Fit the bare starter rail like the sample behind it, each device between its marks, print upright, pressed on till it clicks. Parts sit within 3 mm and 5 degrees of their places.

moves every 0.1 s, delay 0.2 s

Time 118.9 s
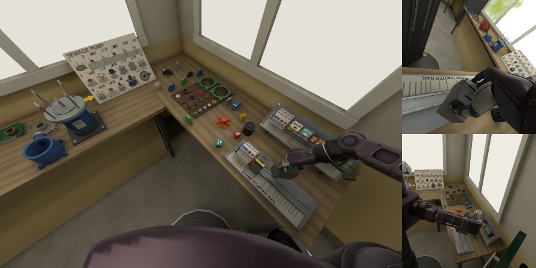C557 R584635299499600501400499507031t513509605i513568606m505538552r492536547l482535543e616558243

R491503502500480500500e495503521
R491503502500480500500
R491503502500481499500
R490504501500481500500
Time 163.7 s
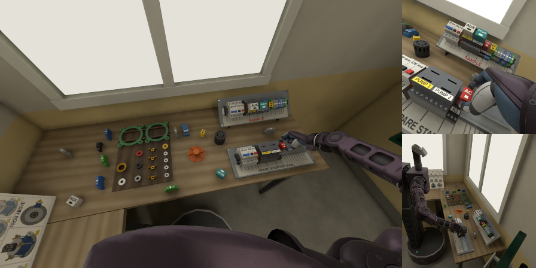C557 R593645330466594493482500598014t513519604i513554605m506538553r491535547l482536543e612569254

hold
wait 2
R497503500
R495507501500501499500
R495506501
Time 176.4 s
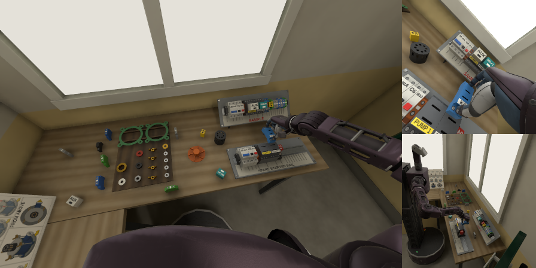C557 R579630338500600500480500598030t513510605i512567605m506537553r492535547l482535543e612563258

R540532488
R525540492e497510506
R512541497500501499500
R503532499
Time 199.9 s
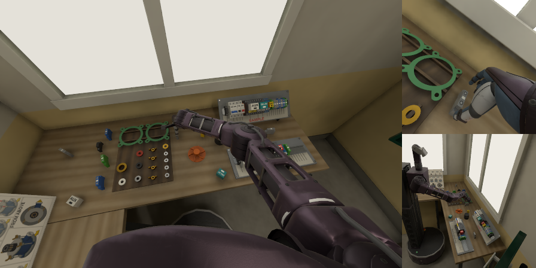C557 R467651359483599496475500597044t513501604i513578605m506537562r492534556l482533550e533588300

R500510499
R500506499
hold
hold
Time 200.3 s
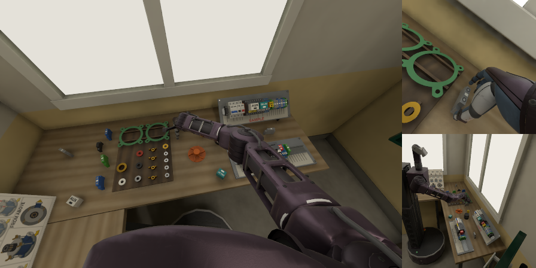C557 R467656359483599496475500597044t513501604i513578605m506537562r492534556l482533550e531590298

hold
Rt500512500i500487500
hold
Rt500511500i500488500
Rt500508500i500488500
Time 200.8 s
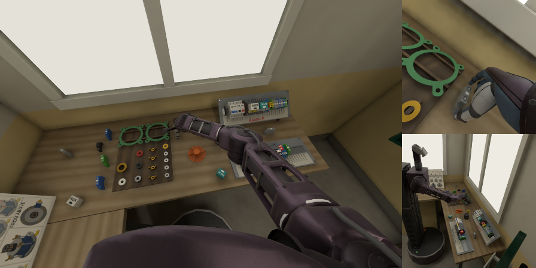C557 R467656359483599496475500597040t513503605i513575605m506537562r492534556l482533550e531590298

Rt500508500
Rt500501499i500496499
Rt500507499i501491498m500500498r500500498l500500498
Rt501513498i502486497m500500497
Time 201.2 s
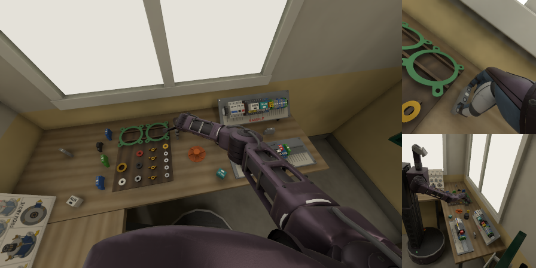C557 R467656359483599496475500597026t513511605i512564606m506537562r492534556l482533550e531590298

R499493499t501515498i502486497r500500497
R499483499m500500497l501500498
R502470499r500500498e517486509
R507460498m500500497r500500498l501500498e525480512
R519457496r500500498l500500498e536479511
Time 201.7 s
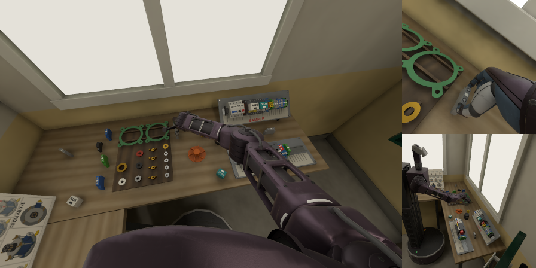C557 R467654359484599496475500597027t513511605i513563606m506537559r492534553l482533548e532589299

R532460493e546482507
R543469491499501501500m500500498r500500498l500500498e552486502
R551479490e556489496
R555488489e555492490
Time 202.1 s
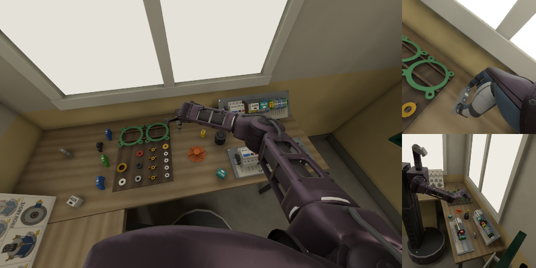C557 R474639358483599496475499597027t513511605i513563606m506537556r492533551l482533545e545582303

R557493489m500501498r500501498l500501499e554493485
R556496489500501500500e550493482
R556497489
R556496488500501499500
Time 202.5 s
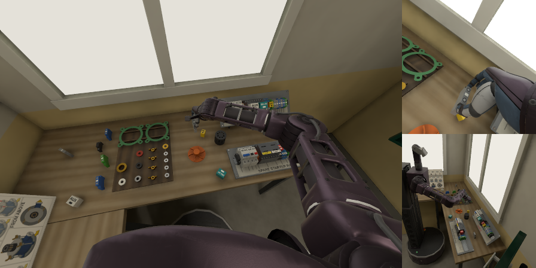C557 R495632354482598496476500597027t513511605i513563606m506537554r492534549l482533544e567578299

R555496488
R555496489r499501499l500501499
R555496490500501500500
R555496489e534484471
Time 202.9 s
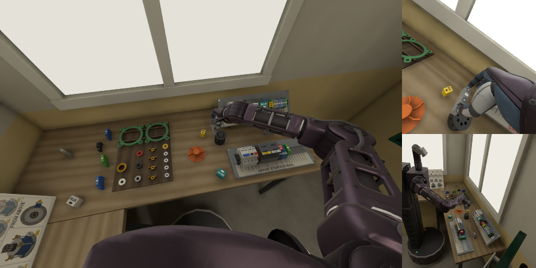C557 R518631350483598496477500597027t513511605i513563606m506538553r492534548l482534543e586575290

R556497489
R555496489499501500500
R555496489
R555496489500501500500
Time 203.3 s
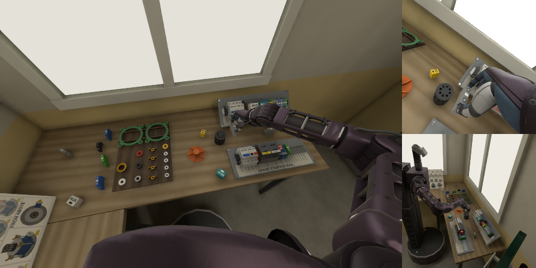C557 R540630346483598497478499598027t513511605i513563606m506538553r491535547l482535542e600570278

R556496489
R556496489500501499500
R555496490
R554496490
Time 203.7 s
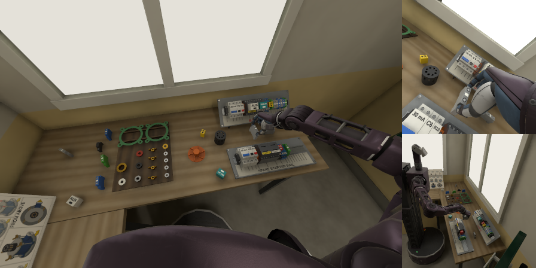C557 R563628341482598497479500598027t513511605i513563606m506538553r491535547l482535542e609565265

R555496490500501500500
R556499489
R555505489
R550515490500501499500
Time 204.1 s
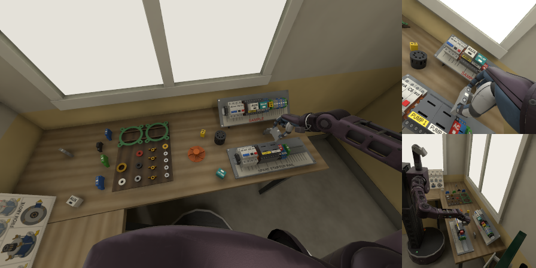C557 R585627337483598497481500598027t513511605i513563606m506538553r491535547l482535542e613562255

R542528492
R529537495e495516508
R515541497e493519513
R505536498
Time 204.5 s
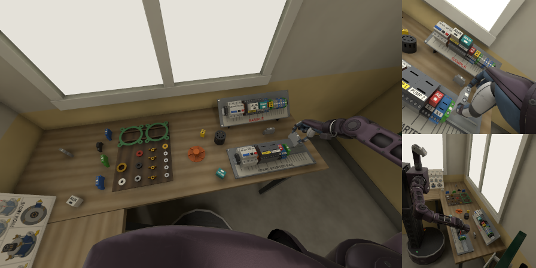C557 R606632334483598497482500598027t513511605i513563606m506538553r491535547l482535542e614564252

R500525499
R499514499
R499507500
R499503500
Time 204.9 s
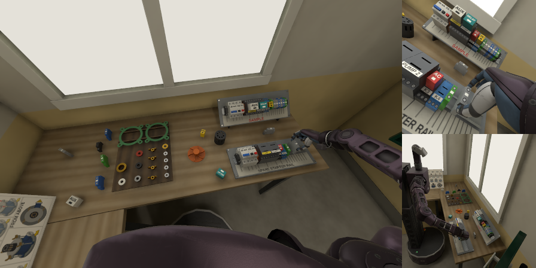C557 R610646333483598497482500598027t513511605i513563606m506538553r491535547l482535542e611570256

R499501500
hold
hold
hold
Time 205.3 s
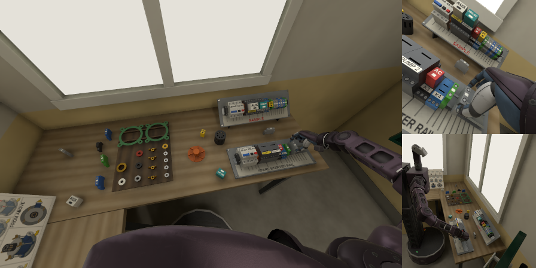C557 R610649333483599497482500598027t513511605i513563606m506538553r491535547l482535542e610572257

hold
R498499499
hold
R498499499
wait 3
R496501500500500501500
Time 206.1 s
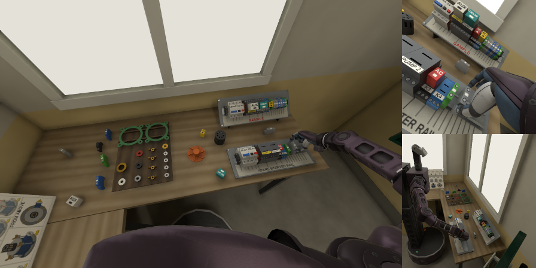C557 R610649333483599497482500598027t513511605i513563606m506538553r491535547l482535542e611572256

R492503500500501501500
R490503499500501501500
R491503499500501501500
R495504499
R497505500
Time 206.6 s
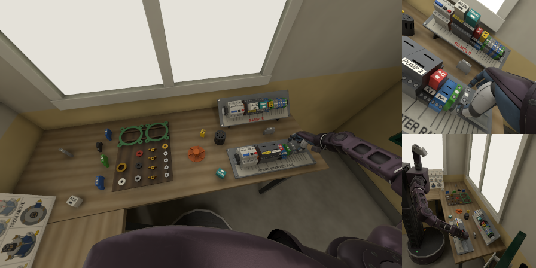C557 R608650333482598497483500598027t513511605i513563606m506538553r491535547l482535542e610572256

R499505500
R498506500
hold
hold
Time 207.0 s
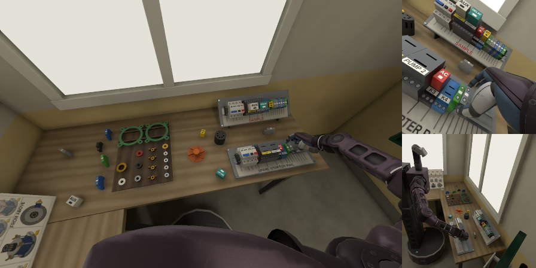C557 R607652333481598497483500599027t513511605i513563606m506538553r491535547l482535542e610573257

hold
R499503499
R499506499
R498509499
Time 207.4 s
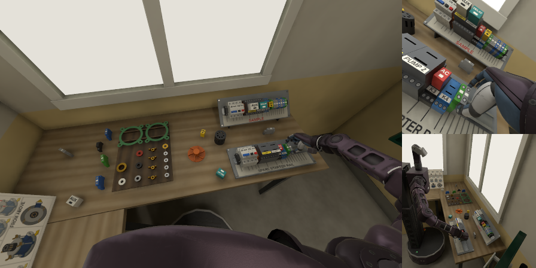C557 R607653333481598497483500599027t513511605i513563605m506538553r491535547l482535542e610574257

R498511499
R497512499
R498514499
hold
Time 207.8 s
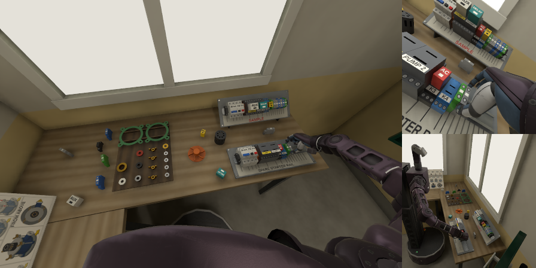C557 R607653334481598498483499599028t513510604i513563605m506538553r491535547l482535542e610575258

R498513498
R498509498
R498504498
R498501499
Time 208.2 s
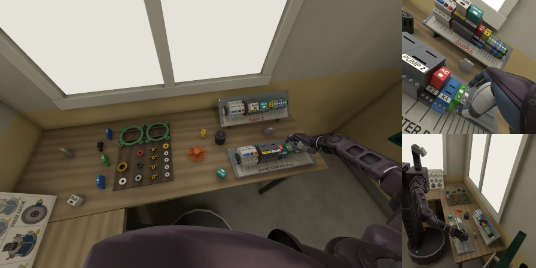C557 R608654334481598498484499599028t513510604i514562605m506538553r491535547l482535542e610576259

R499498499
R499496499
R499495499
hold
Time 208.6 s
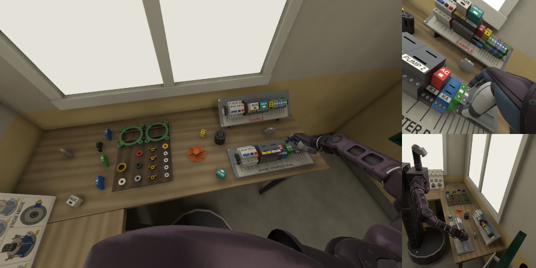C557 R607653333481598497483500599028t513510604i514563605m506538553r491535547l482535542e609575257

hold
hold
R499498500t501512498i501488497m500499501r500501501l500500501
R499499500t500506499i500496499m500499504r500500503
R499498500500500500500t500499500i500505500m500499507r500499507l501498504
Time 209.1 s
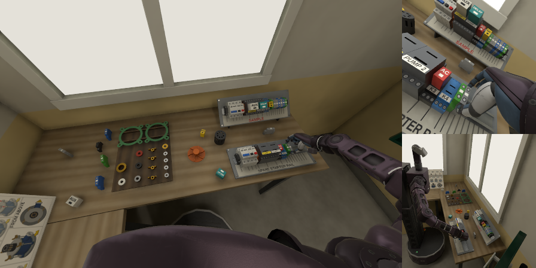C557 R606653332481598497483500599027t513511605i513563605m506538553r491535547l482535542e609574257

R499496500t499497500i499508500m499501506r500499504l501498506
R499488500t499496500i499509500m499500505
R496478500m500499504r500500502
R487468502500501500500e508476494
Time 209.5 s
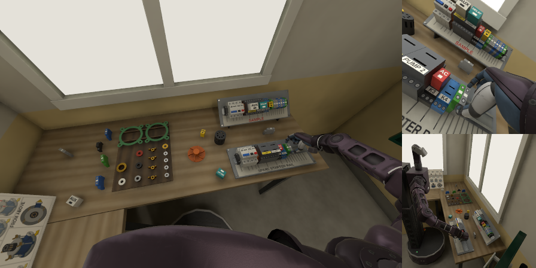C557 R607652333481598497483500599032t513509604i513569605m505537559r491534552l482533548e610574257

R476464504500502499500m500500501l500500501
R461470508500504498500r500500502
R450480511500505498500
R443489513500506498500
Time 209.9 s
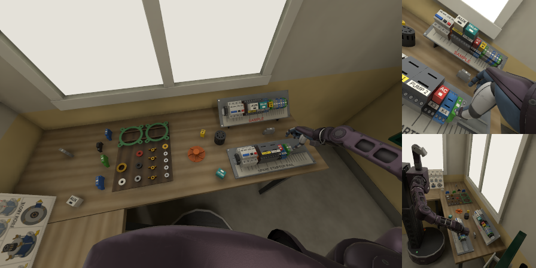C557 R601640334482598497485500599035t512507604i512572605m505536563r491534554l482533549e612566255

R441494513500507498500
R442496513500508497500
R443495514500509497500
R442495514500509497500
